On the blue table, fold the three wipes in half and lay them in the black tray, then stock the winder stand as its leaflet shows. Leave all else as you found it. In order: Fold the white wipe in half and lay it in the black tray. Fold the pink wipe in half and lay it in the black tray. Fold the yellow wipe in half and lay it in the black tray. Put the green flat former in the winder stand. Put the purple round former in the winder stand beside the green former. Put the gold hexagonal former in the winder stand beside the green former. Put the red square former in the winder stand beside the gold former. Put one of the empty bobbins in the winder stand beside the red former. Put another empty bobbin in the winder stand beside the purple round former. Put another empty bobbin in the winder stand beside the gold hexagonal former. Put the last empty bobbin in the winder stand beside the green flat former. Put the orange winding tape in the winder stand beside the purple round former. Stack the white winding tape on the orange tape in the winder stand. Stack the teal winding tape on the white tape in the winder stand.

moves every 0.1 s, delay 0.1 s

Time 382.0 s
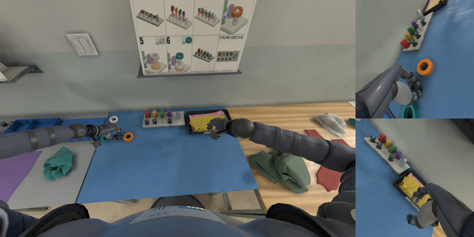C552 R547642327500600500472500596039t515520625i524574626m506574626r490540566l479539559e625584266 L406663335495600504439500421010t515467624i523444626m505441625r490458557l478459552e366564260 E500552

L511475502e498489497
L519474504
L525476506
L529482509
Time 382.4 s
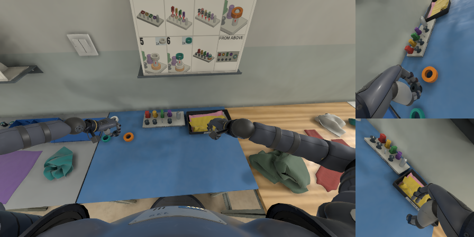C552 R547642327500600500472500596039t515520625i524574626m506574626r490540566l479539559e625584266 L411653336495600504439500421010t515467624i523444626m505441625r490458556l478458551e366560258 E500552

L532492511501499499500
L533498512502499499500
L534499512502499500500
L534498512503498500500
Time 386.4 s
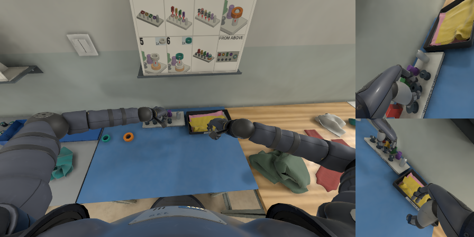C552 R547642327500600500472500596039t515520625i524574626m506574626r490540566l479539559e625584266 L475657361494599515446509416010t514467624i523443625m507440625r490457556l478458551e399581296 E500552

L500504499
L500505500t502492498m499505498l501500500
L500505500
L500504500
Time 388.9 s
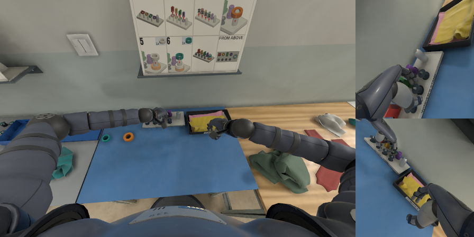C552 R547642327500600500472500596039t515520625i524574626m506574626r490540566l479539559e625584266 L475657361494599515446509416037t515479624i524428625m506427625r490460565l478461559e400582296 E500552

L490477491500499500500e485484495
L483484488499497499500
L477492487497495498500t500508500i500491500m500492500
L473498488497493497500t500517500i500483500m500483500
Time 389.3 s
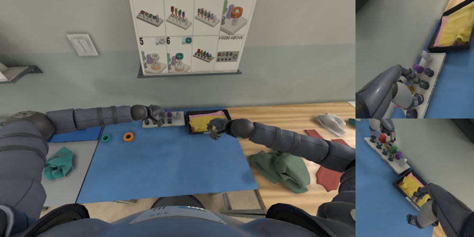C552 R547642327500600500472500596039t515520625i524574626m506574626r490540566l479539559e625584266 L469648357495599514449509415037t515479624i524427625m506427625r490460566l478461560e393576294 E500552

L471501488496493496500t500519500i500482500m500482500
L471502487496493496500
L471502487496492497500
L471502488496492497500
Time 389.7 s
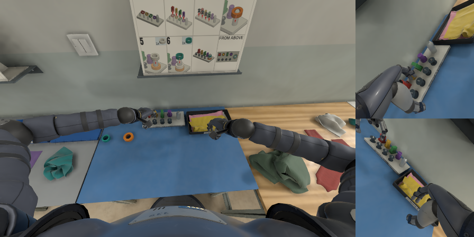C552 R547642327500600500472500596039t515520625i524574626m506574626r490540566l479539559e625584266 L456649351499600508459507409074t515498625i524409625m506409625r490460566l478461560e384575285 E500552

L471501488497492497500m500499500e483492481
L471501488497493497500
L470502488496493497500
L471502487496492497500
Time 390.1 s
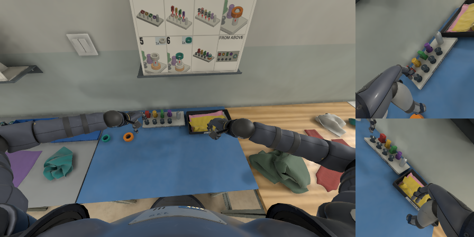C552 R547642327500600500472500596039t515520625i524574626m506574626r490540566l479539559e625584266 L443649346503600503471504404076t515499624i524408625m506408625r490460566l478461560e376572276 E500552

L472504487497493497500
L473508487498496498500
L476511487498498499500
L479512488
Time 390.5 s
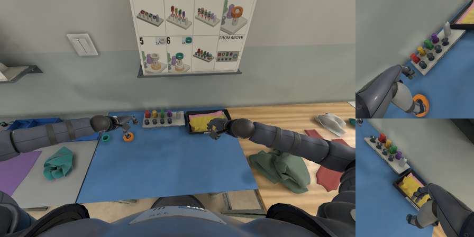C552 R547642327500600500472500596039t515520625i524574626m506574626r490540566l479539559e625584266 L431652340507600499479501402076t515499624i524408625m506408625r490460566l478461560e370570266 E500552

L483511490
L488508493
L493504496
hold
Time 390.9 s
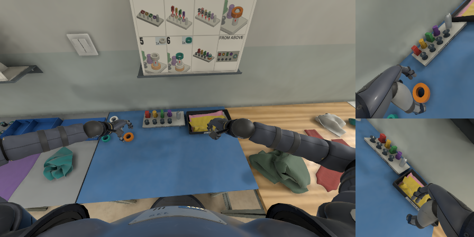C552 R547642327500600500472500596039t515520625i524574626m506574626r490540566l479539559e625584266 L425656336507600499480500402076t515499624i524408625m506408625r490460566l478461560e368570261 E500552

hold
L500500500
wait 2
L500503500
L500507500
L500510500
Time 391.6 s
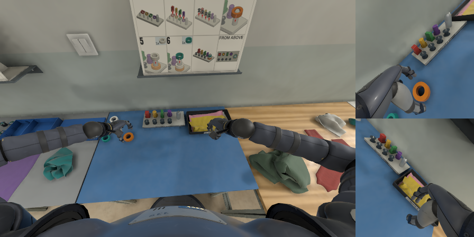C552 R547642327500600500472500596039t515520625i524574626m506574626r490540566l479539559e625584266 L424657336507600499480500402076t515499624i524408625m506408625r490460566l478461560e368570261 E500552

L499512500
L499513500
L500511500
L500508500
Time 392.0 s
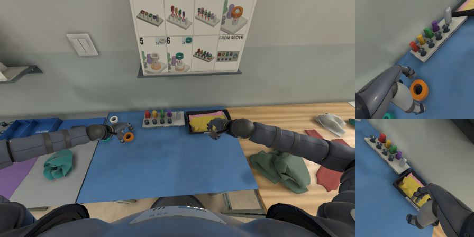C552 R547642327500600500472500596039t515520625i524574626m506574626r490540566l479539559e625584266 L424662336507600498480500402076t515499624i524408625m506408625r490460566l478461560e368572262 E500552

L500505500
L500502500
L500501500
hold
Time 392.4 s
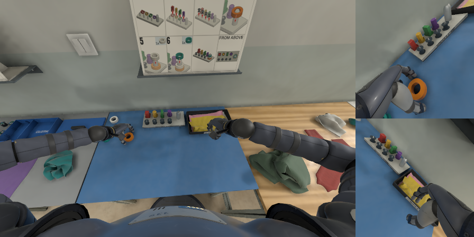C552 R547642327500600500472500596039t515520625i524574626m506574626r490540566l479539559e625584266 L424664336507600499479500402076t515499624i524408625m506408625r490460566l478461560e369574262 E500552

Lt500496500i500504500m500504500
Lt500495500i500505500m500505500
Li500505500m500505500
Lt500495500i500505500m500505500
Lt500496500i500505500m500505500
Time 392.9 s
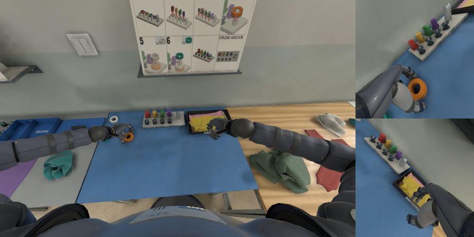C552 R547642327500600500472500596039t515520625i524574626m506574626r490540566l479539559e625584266 L424665336507600499479500402068t515495624i524413625m506412625r490460566l478461560e369574262 E500552

Lt500496500i500505500m500505500
Lt500496500i500505500m500505500
Lt500496500i500505500m500505500
Lt500496500i500505500m500505500
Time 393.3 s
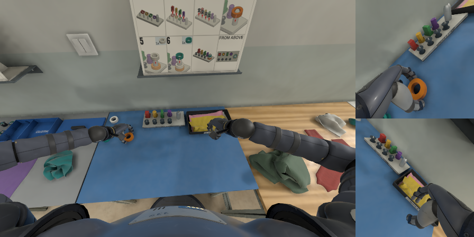C552 R547642327500600500472500596039t515520625i524574626m506574626r490540566l479539559e625584266 L424665336507600499479500402058t515491624i524419625m506418625r490460566l478461560e369574262 E500552

Lt500496500i500505500m500505500
Lt500497500i500501500m500501500
Lt501491499i499503499m500502499r500499498l501500498
Lt501485499i499505500m500505499r500500497
Lt501485498i499507499l501499497
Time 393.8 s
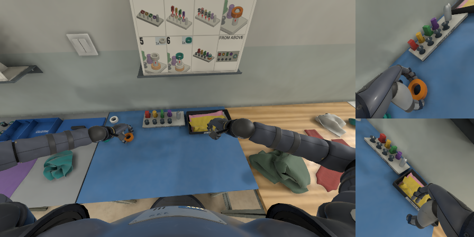C552 R547642327500600500472500596039t515520625i524574626m506574626r490540566l479539559e625584266 L424665336507600499479500402053t515489624i524421625m506421625r490460566l478461559e369574262 E500552

Lt501485498i499509499m500508498r500500497
Lr500500497l501500497
Lr500500497l500500498
Lt500485498r500500497l500500498
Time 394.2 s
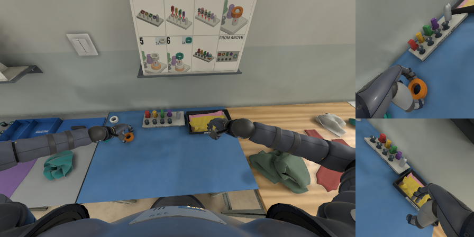C552 R547642327500600500472500596039t515520625i524574626m506574626r490540566l479539559e625584266 L424665336507600499479500402051t515487624i523422625m506422625r490460562l479460556e369574262 E500552

Lm500507499r500500497l500500498
hold
Lr500499497l500499498
L500498500
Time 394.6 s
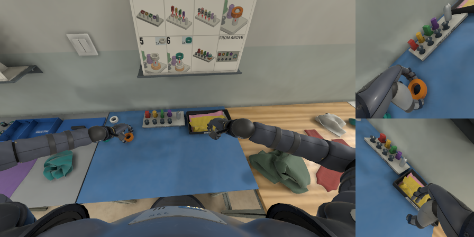C552 R547642327500600500472500596039t515520625i524574626m506574626r490540566l479539559e625584266 L424665336507600499479500402051t515487624i523422625m506421625r490460559l479460553e369574262 E500552

L500491500
L502482500i500508499r500499499l500499498e497489499
L508475502
L516471505
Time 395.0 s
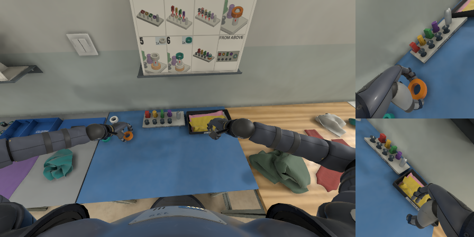C552 R547642327500600500472500596039t515520625i524574626m506574626r490540566l479539559e625584266 L425659336507600499480500402051t515487624i524422625m506421625r490459557l478459551e368571262 E500552

L522472507r499498499
L527475509
L530481511
L531487513
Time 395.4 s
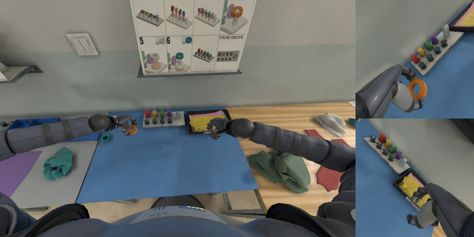C552 R547641327500600500472500596039t515520625i524574626m506574626r490540566l479539559e625584266 L435647339507600499480500402051t515487624i524422625m506421625r490457556l478458550e369569265 E500552

L533492515
L534495516e519504529
L535496516e521502530
L534496516500501499500e522505527
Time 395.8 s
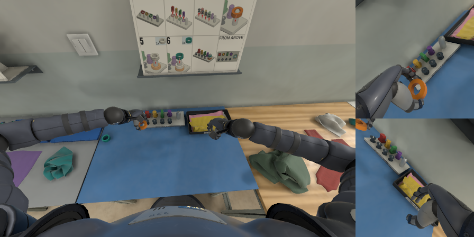C552 R547642327500600500472500596039t515520625i524574626m506574626r490540566l479539559e625584266 L450645346507600498479500402051t515487624i524422625m506421625r490457556l478458550e376572277 E500552

L534496516e523507525
L534496516e524504525
L534495516
L534495516
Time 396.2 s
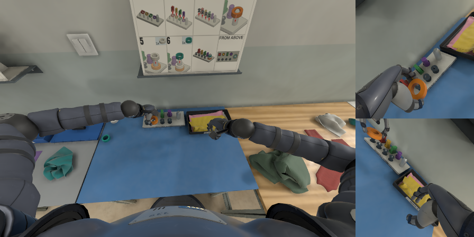C552 R547642327500600500472500596039t515520625i524574626m506574626r490540566l479539559e625584266 L465643353508600498479500402051t515487624i524422625m506421625r490457556l478458550e387573289 E500552

L534495516500499499500
L534496516t502485498m500508498
L534496516
L534496516e531500518
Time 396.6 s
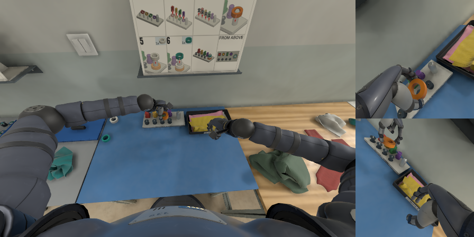C552 R547642327500600500472500596039t515520625i524574626m506574626r490540566l479539559e625584266 L481641360509600498479499402051t515487624i524422625m506422625r490457556l478458550e399575298 E500552

L534498517e531499516
L533501517e533502514
L530502517e531503511
L525503515
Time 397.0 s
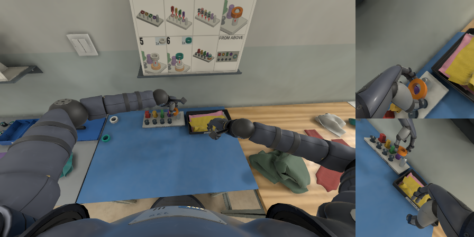C552 R547642327500600500472500596039t515520625i524574626m506574626r490540566l479539559e625584266 L495641368509600498479499402051t515487624i524422625m506422625r490457556l478458550e414576306 E500552

L516505509500500499500
L507507504
L502505501
hold
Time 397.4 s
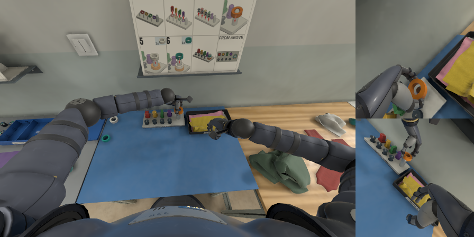C552 R547642327500600500472500596039t515520625i524574626m506574626r490540566l479539559e625584266 L502643372509600497479499402051t515487624i524422625m506422625r490457556l478458550e423578308 E500552

hold
hold
L499500500
L499501500501500501500
L499503501501500502500
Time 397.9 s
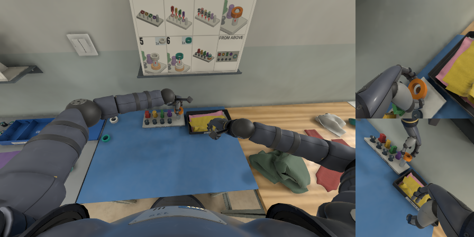C552 R547642327500600500472500596039t515520625i524574626m506574626r490540566l479539559e625584266 L501643372509600498479500402051t515487624i524422625m506422625r490457556l478458550e423578308 E500552

L499504501
L499505501500500501500
L500505500
L500505500
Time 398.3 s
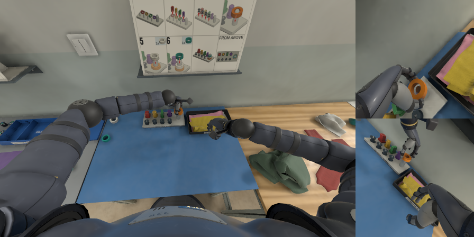C552 R547642327500600500472500596039t515520625i524574626m506574626r490540566l479539559e625584266 L501646372507600498479500402051t515487624i524422625m506422625r490457556l478458550e424579308 E500552

L500505500
L500505499
L500505499
L500505500
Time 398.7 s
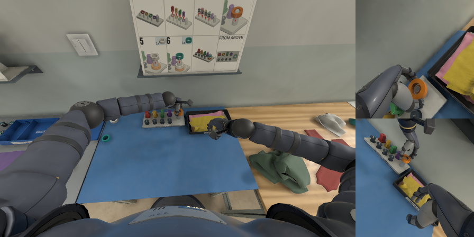C552 R547642327500600500472500596039t515520625i524574626m506574626r490540566l479539559e625584266 L501648372507600498479500402051t515487624i524422625m506422625r490457556l478458550e425580308 E500552

L500505500
L500505500t500485499m500507499
L500505500
L500505500
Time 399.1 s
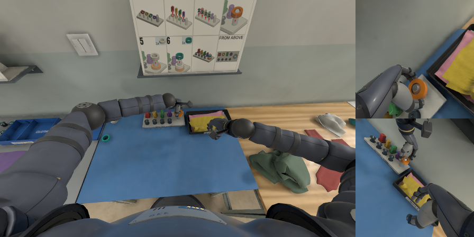C552 R547642327500600500472500596039t515520625i524574626m506574626r490540566l479539559e625584266 L501650372507600498479500402051t515488624i524422625m506422625r490457556l478458550e425582308 E500552

L500505500
L500505500
L500506500
L500506500
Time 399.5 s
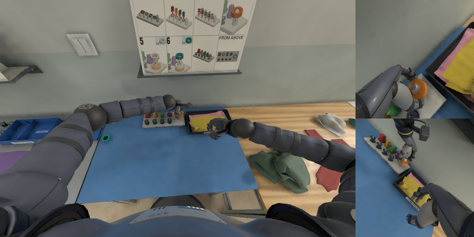C552 R547642327500600500472500596039t515520625i524574626m506574626r490540566l479539559e625584266 L501653372507600498479500402051t515487625i524422625m506422625r490457556l478458550e426583307 E500552

L499505500
L499504499
L500505499e502499501
L500505500
